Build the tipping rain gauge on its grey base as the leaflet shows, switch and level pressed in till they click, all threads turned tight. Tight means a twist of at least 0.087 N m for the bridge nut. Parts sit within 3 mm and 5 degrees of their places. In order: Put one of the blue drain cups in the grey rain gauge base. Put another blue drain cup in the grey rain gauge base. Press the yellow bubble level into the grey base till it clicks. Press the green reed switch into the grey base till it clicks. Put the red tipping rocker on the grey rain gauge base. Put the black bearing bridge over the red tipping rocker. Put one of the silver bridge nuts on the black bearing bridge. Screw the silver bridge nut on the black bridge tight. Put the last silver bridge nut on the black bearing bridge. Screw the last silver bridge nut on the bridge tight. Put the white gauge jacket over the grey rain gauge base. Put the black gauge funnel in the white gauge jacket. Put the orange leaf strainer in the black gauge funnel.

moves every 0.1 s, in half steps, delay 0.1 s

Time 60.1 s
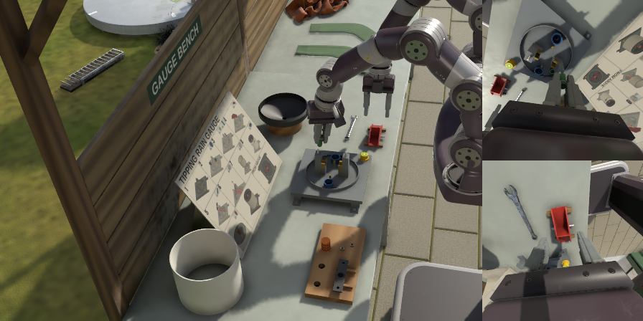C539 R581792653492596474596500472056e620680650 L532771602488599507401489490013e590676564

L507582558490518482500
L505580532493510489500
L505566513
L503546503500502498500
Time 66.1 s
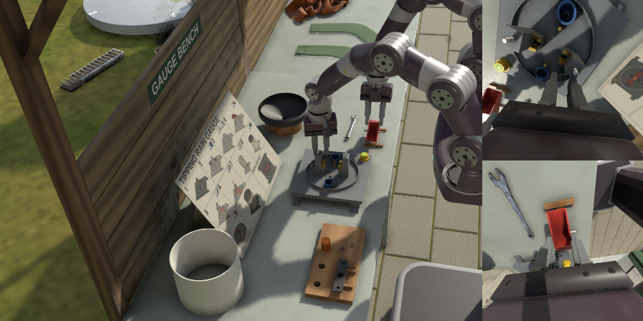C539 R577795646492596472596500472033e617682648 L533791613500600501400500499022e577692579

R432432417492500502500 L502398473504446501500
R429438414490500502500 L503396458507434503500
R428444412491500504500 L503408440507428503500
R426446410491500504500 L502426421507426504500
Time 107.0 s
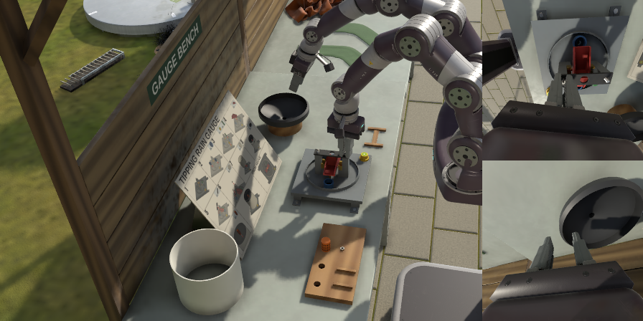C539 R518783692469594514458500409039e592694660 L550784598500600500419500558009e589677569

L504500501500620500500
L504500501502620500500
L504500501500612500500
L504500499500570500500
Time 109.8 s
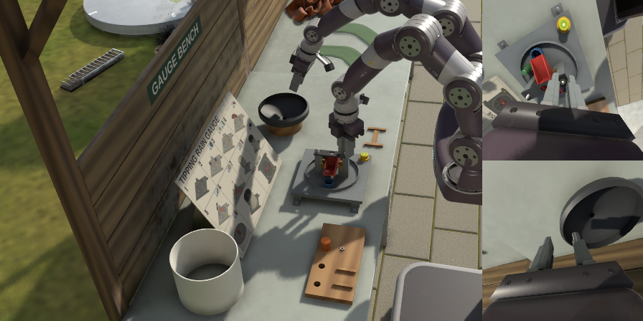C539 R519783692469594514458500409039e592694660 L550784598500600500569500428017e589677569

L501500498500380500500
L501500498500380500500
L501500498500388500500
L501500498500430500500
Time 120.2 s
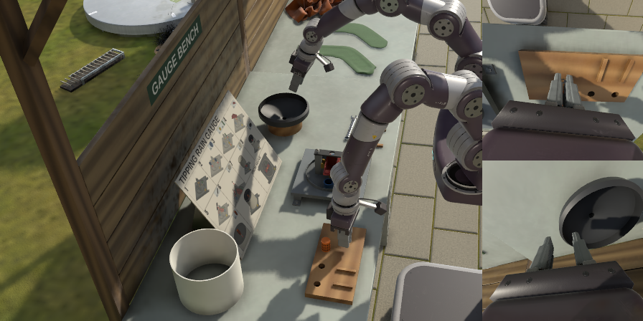C539 R518783692469594514458500409039e592694660 L541801528498600500462499407009e577683536

L505444573506430519500
L497452577511426522500
L491458578517426521500
L489462576523426517500
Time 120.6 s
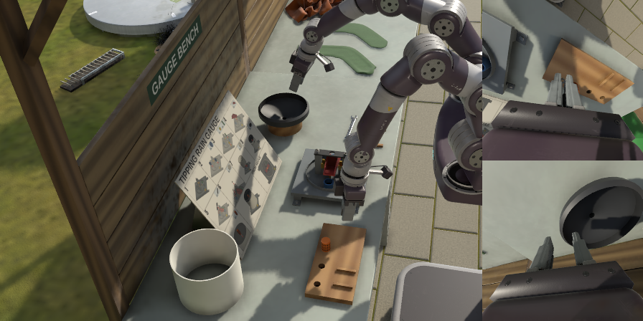C539 R518783692469594514458500409039e592694660 L543790542485599499511501401009e590674544

L489464576526426515500
L489468576528426508500
L487470579529426500500
L487472579527426494500
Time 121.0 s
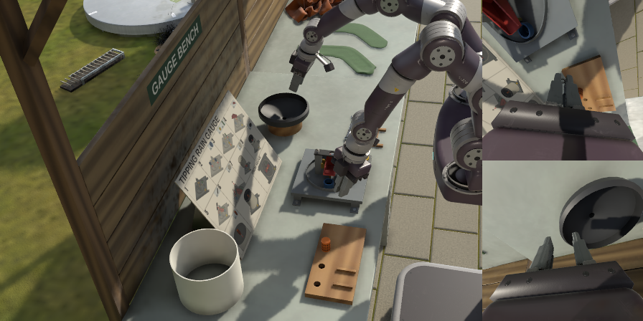C539 R518783692469594514458500409039e592694660 L541782559474596504561519423009e597671549

L487474579524426486500
L486476581518426481500
L486478583513426476500
L485480586508426473500
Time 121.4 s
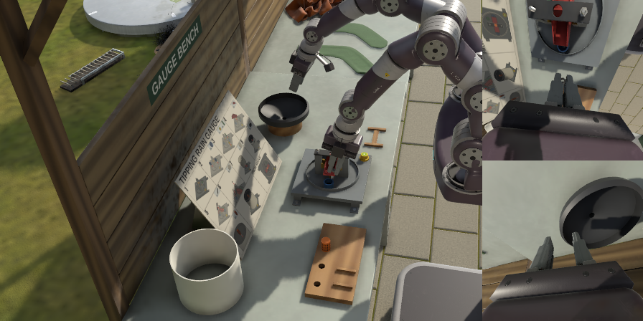C539 R518783692469594514458500409039e592694660 L538777576480598506593521470009e595671555

L481482588502430475500
L480488589499436480500
L479500579497452486500
L478516563498476492500
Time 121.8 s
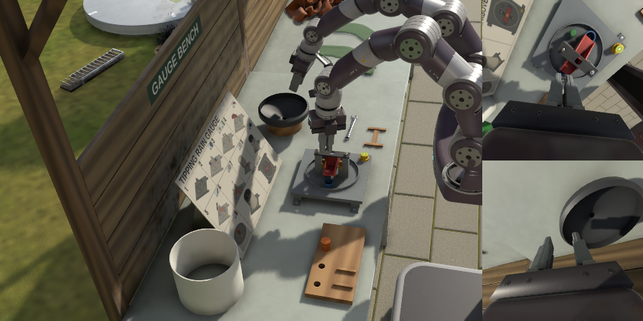C539 R518783692469594514458500409039e592694660 L534773594496600502598504521009e586675565

L482524539499492496500
L491524516
L499516502
hold
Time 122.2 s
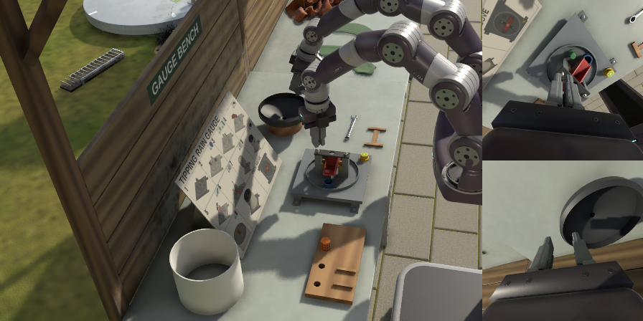C539 R518783692469594514458500409039e592694660 L530778604500600500595500532009e580682572

hold
hold
L500500500
hold
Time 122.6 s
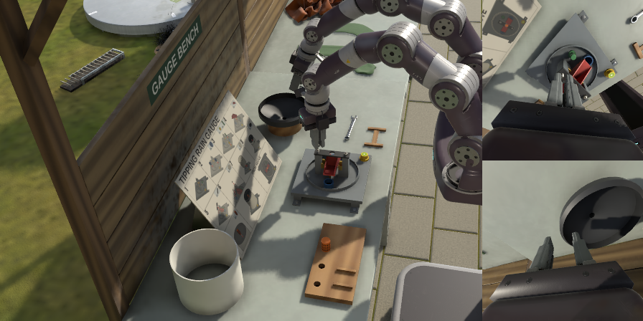C539 R518783692469594514458500409039e592694660 L530778604500600500595500532009e579682572

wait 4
L501498498
hold
hold
L501498498
hold
hold
L503506497
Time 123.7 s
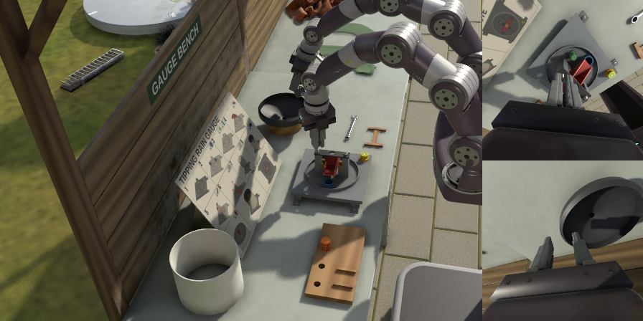C539 R518783692469594514458500409039e592694660 L530779604500600500595500532009e579682573

L503514497
L503516497
L501512498
L501510498
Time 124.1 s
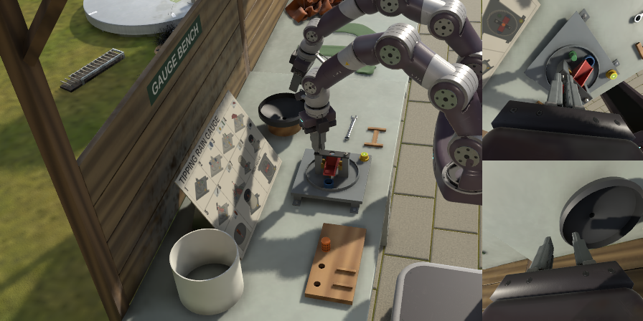C539 R518783692469594514458500409039e592694660 L530781604500600500595500532009e578683573

L501510498
hold
hold
L503502497500548500500
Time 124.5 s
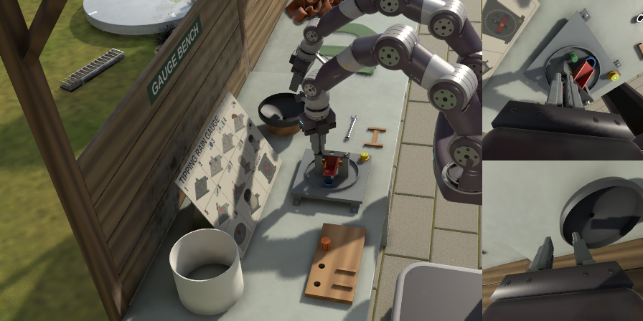C539 R518783692469594514458500409039e592694660 L530783604500600500595500532009e578684573

L503502497500596500500
L501502498500616500500
L501500498500618498500
L501500498500618500500
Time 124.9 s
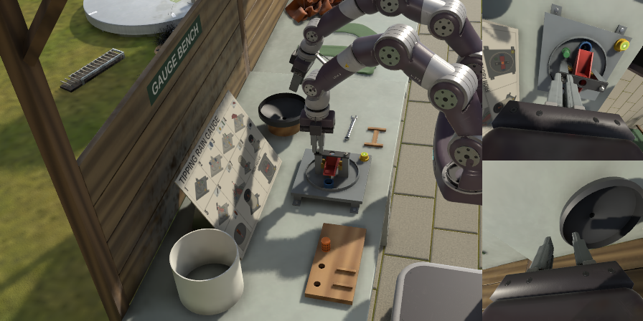C539 R519783692469594514458500409039e592694660 L530783604499600501594501466009e578684573

L501500498500616500500
L501500498498616500500
L501500498498616500500
L501500498500616500500
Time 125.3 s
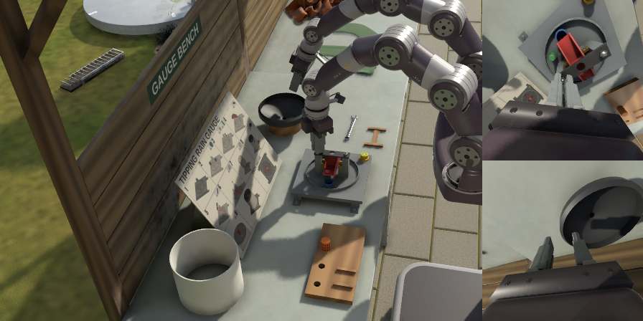C539 R518783692469594514458500409039e592694660 L530783604500600501534501406009e578684573

L501500498500618500500
L501500498500618500500
L501500498498616500500
L501500498498616500500
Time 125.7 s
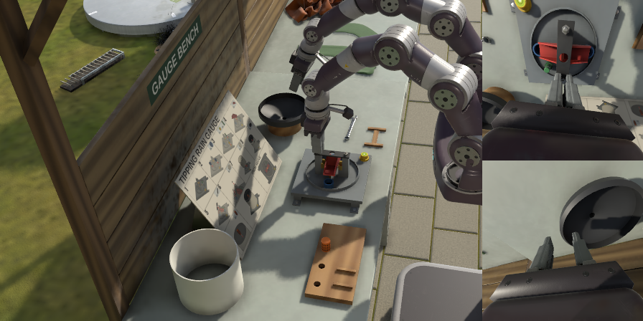C539 R518783692469594514458500409039e592694660 L530783604500600501450501413009e578684573

L501500498500616500500
L501500498500616500500
L501500498500616500500
L501500498498616500500
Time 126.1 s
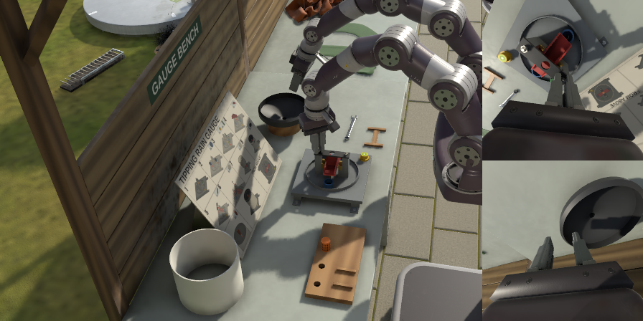C539 R518783692469594514458500409039e592694660 L530783604500600501402500483009e578684573

L501500498498616500500
L501500498500618500500
L503500497500618500500
L503500497500616500500
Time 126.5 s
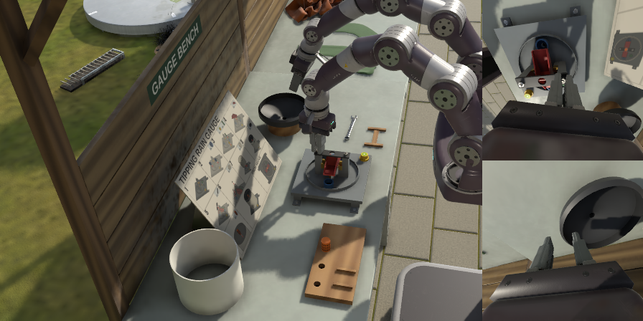C539 R518783692469594514458500409039e592694660 L530783604500600501424500564009e578684573

L503500497500616500500
L503500497500616500500
L503500497500608500500
L503500497500568500500
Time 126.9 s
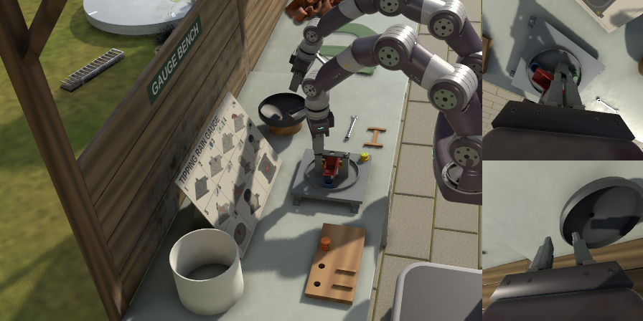C539 R518783692469594514458500409039e592694660 L530783604500600501499499600009e578684573

L503500497500526500500
hold
hold
L503500497500448500510
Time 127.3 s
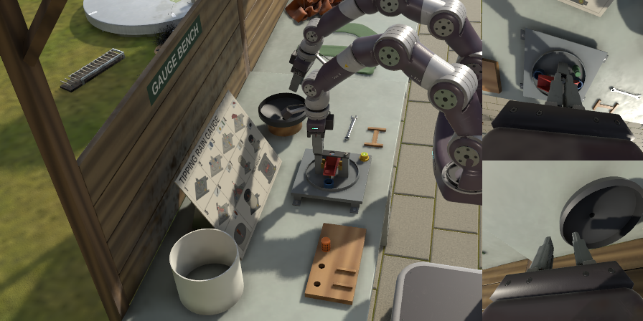C539 R518783692469594514458500409039e592694660 L530783604500600501520499598009e578684573

L503500497500398500508
L501500498500380500500
L500498500500380500500
L500498500500380500500
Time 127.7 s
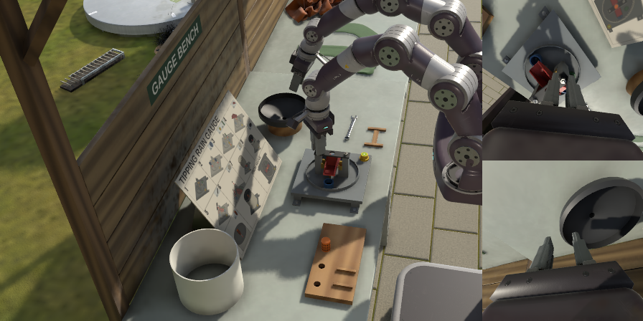C539 R519783692469594514458500409039e592694660 L530783604500600500452499588017e578684573

L502498500500380500500
L501498498500380500500
L501498498500380500500
L501498498500380502500
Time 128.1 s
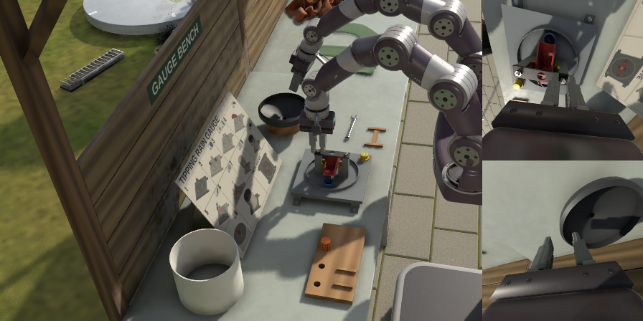C539 R518783692469594514458500409039e592694660 L530783604500600500402500517017e578684573

L502498500500380502500
L502498500502380500500
L501498498502380500500
L501500498500382500500
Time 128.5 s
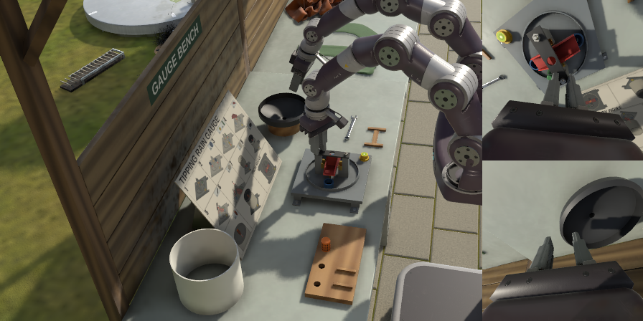C539 R518783692469594514458500409039e592694660 L530783604500600501425500434017e578684573

L501500498500382500500
L502498500502380500500
L502498500502380500500
L501498498500380500500
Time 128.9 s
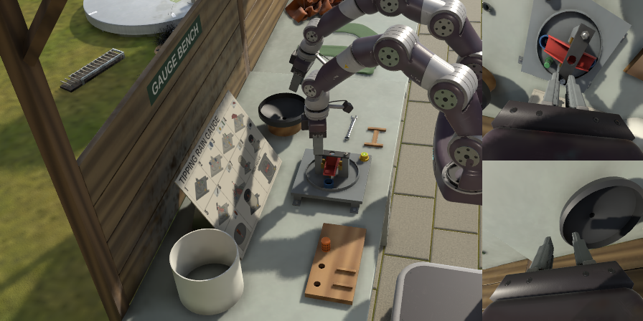C539 R518783692469594514458500409039e592694660 L530783604500600501505501400017e578684573

L501498498500380500500
L502498500500380500500
L502500500500380500500
L501500498500380502500
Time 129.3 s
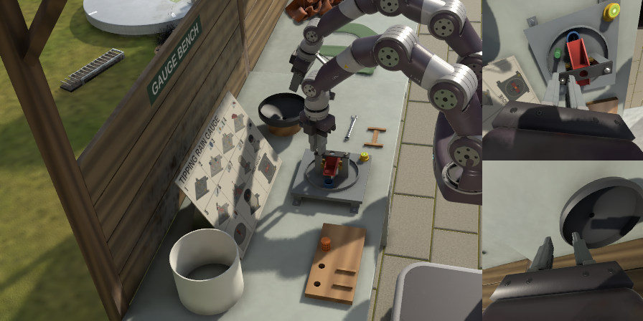C539 R518783692469594514458500409039e592694660 L530783604500600500581500441017e578685573

L501498498500382502500
L501498498500382500500
L502498500500388500500
L502498500500430500500
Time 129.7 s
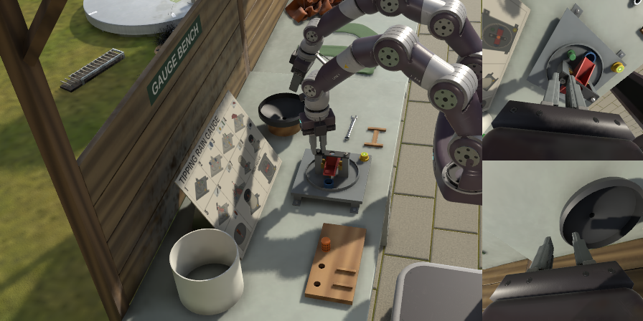C539 R518783692469594514458500409039e592694660 L530783604500600500597500526017e578685573

L501498498500474502500
hold
hold
L502498500500552500483
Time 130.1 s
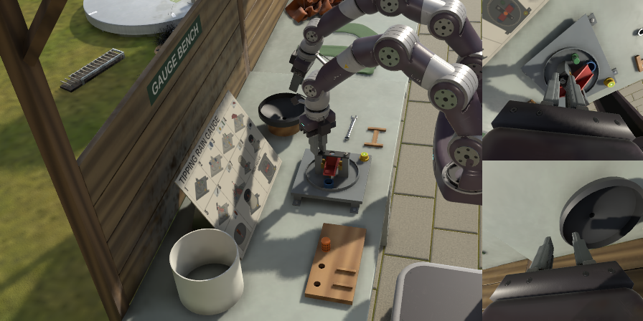C539 R518783692469594514458500409039e592694660 L530783604499600500589500546017e578684573

L502500500500600500500
L502500500500618500500
L501500498500620500500
L501500498500620500500
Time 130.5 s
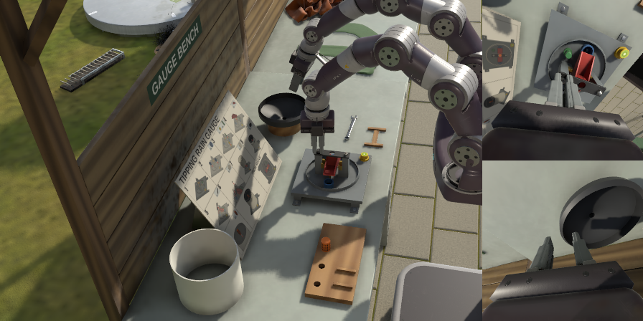C539 R518783692469594514458500409039e592694660 L530783604499600501597501478009e578684573

L503500497500620500500
L503500497500620500500
L503500497498620499500
L503500497498620500500
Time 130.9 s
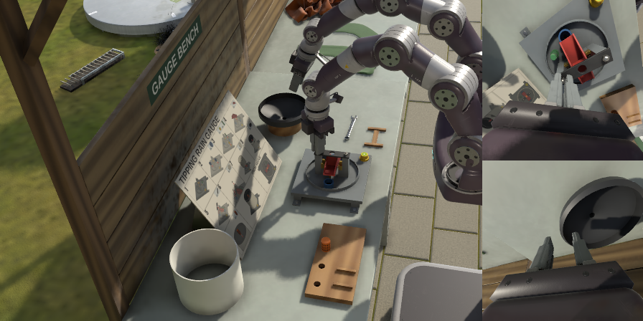C539 R518783692469594514458500409039e592694660 L530783604499600501543501410009e578684573

L503500497498620500500
L503500497498620500500
L503500497498620499500
L503500497498620499500
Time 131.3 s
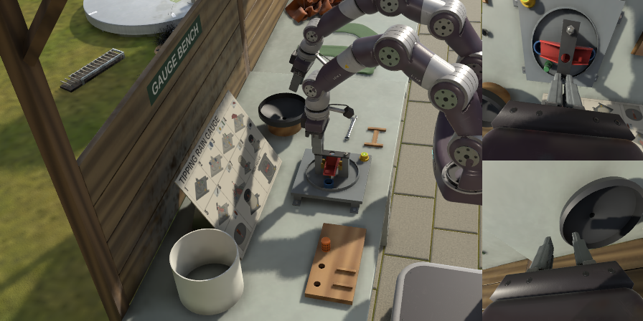C539 R518783692469594514458500409039e592694660 L530783604499600501456500410009e578684573

L503500497500618500500
L503500497500618500500
L503500497498620500500
L503500497498620500500
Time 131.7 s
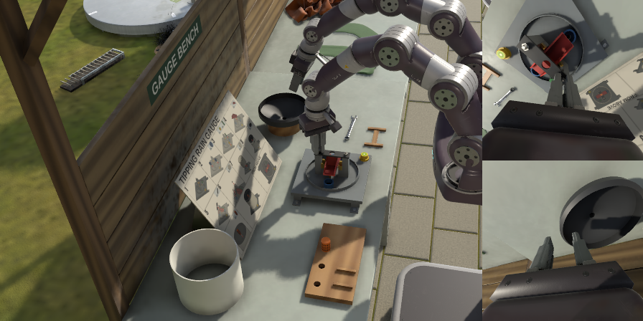C539 R518783692469594514458500409039e592694660 L530783604499600501403500477009e578684573

L503500497500620500500
L501500498500620500500
L501500498498620500500
L501500498498620500500
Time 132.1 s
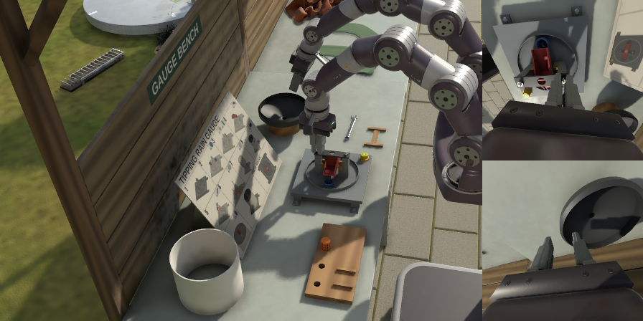C539 R518783692469594514458500409039e592694660 L530784604500600501422499562009e578684573

L501500498500620500500
L501500498500620500500
L501500498500610500500
L501500498500570500500
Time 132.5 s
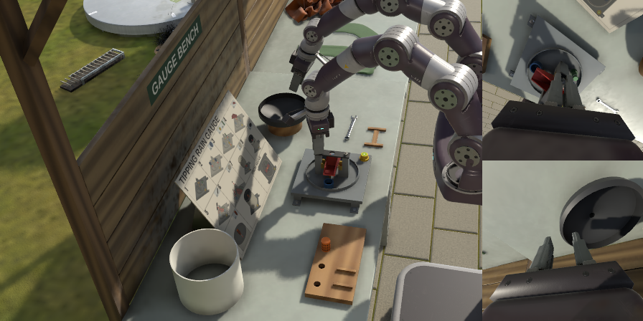C539 R518783692469594514458500409039e592694660 L530784604500600501499499600009e578685573

hold
hold
hold
L501500498500450500510
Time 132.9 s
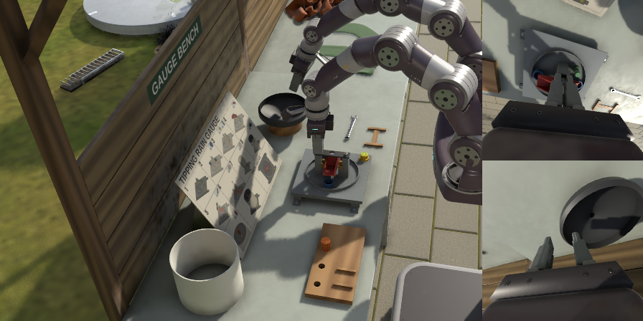C539 R518783692469594514458500409039e592694660 L530784604500600501519499598009e578685573

L501500498500400500508
L501500498500382500500
L502498500500382500500
L502498500500380500500
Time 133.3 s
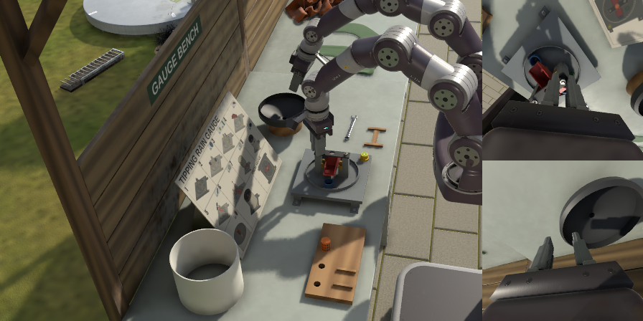C539 R518783692469594514458500409039e592694660 L530784604500600501452499588017e577685573

L502498500500380502500
L501498498500380500500
L501498498500380500500
L501498498500380500500
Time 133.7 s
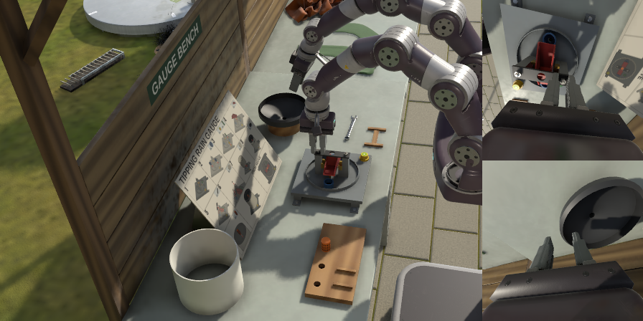C539 R518783692469594514458500409039e592694660 L530784604500600501402500517017e578685573

L502498500500380500500
L502498500500380500500
L501498498500382500500
L501498498502382500500
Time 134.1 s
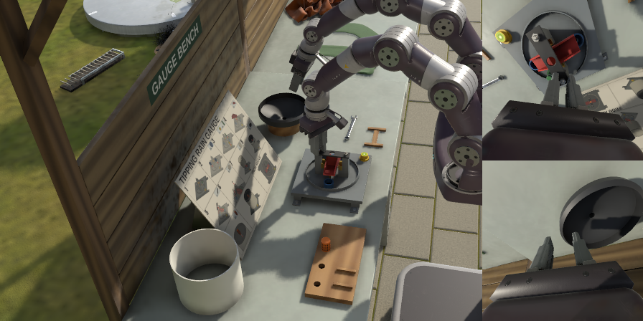C539 R518783692469594514458500409039e592694660 L530784604500600500425500434017e578685573

L501498498502380500500
L501498498500380500500
L502498500500380500500
L502498500500380500500
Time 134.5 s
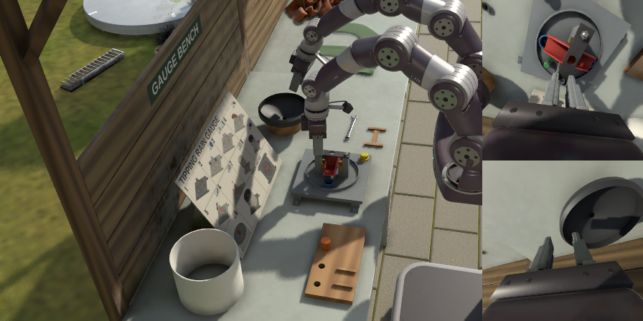C539 R518783692469594514458500409039e592694660 L530784604500600500505500400017e577685573

L502498500500380500500
L501498498500380502500
L501500498500380502500
L501500498500382500500
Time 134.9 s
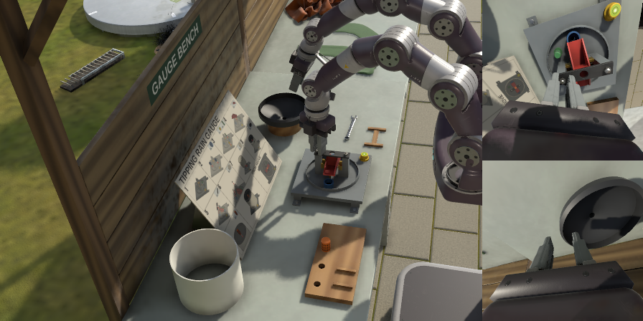C539 R518783692469594514458500409039e592694660 L530784604500600500581500442017e578685573

L502498500502382500500
L502498500502380501500
L501498498500388500500
L501498498500430500500
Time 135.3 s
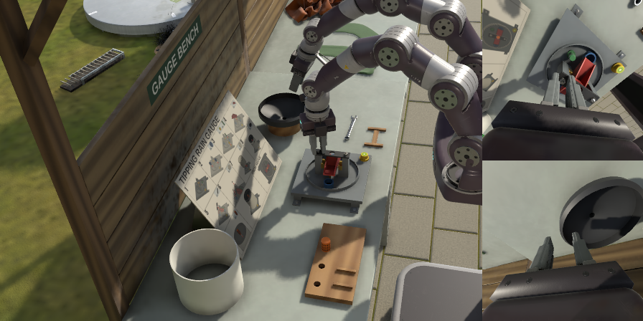C539 R518783692469594514458500409039e592694660 L530784604500600501597500526017e578685573

L502498500500474500500
hold
hold
L501498498500552500483
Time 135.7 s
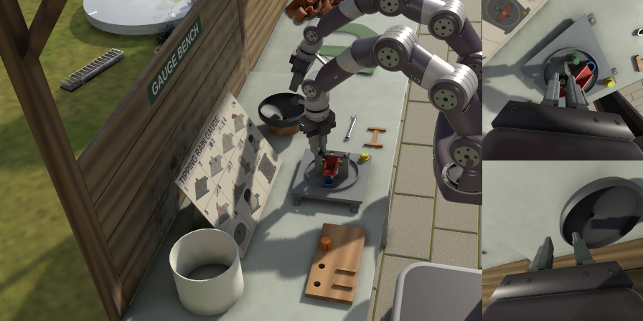C539 R518783692469594514458500409039e592694660 L530784604500600501589500546017e578685573

L501498498500600500500
L501498498500618500500
L501498498500620500500
L501500498500620500500
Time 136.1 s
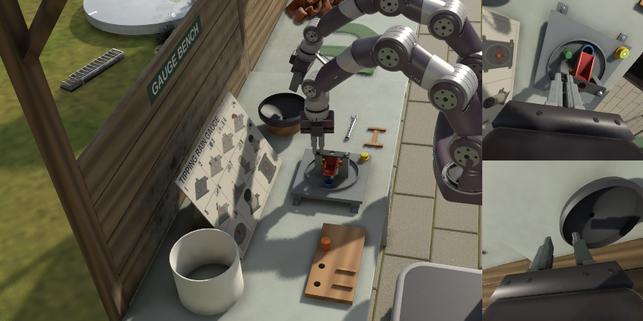C539 R518783692469594514458500409039e592694660 L530784604500600500597500478009e578685573

L501500498500620500500
L503500497500620500500
L503500497500620500500
L503500497500620500500
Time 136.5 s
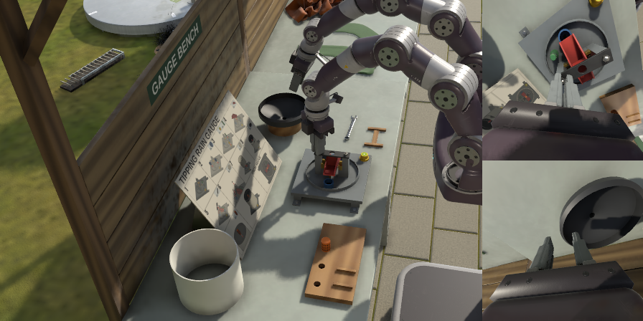C539 R518783692469594514458500409039e592694660 L530784604500600501543501410009e578685573

L503500497500620500500
L503500497498618500500
L503500497498618500500
L503500497498620500500
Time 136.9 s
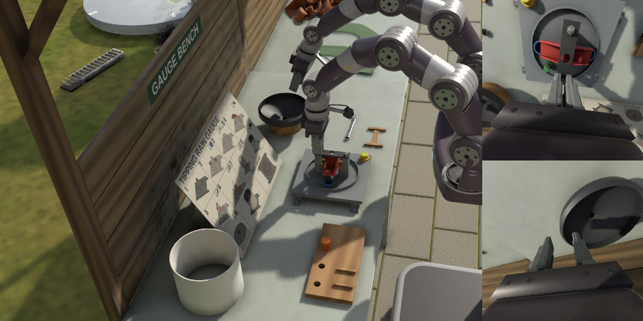C539 R518783692469594514458500409039e592694660 L530784604499600501457500410009e578685573

L503500497498620499500
L503500497498620499500
L503500497500620500500
L503500497500620500500
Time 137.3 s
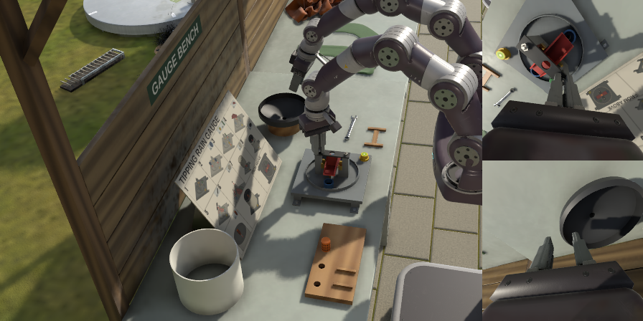C539 R518783692469594514458500409039e592694660 L530784604500600501403500478009e578685573

L503500497500620500500
L501500498498620500500
L501500498498620500500
L501500498500620500500
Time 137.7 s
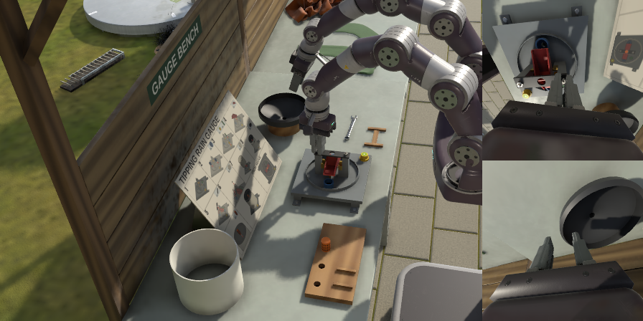C539 R518783692469594514458500409039e592694660 L530784604500600501422499562009e578685573

L501500498500618500500
L501500498500618500500
L501500498500612500500
L501500498500570500500
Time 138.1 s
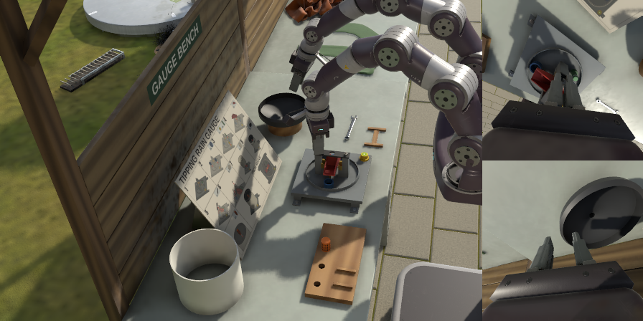C539 R518783692469594514458500409039e592694660 L530784604500600501499499600009e577685573

L501500498500526500500
hold
hold
L501500498500450500510
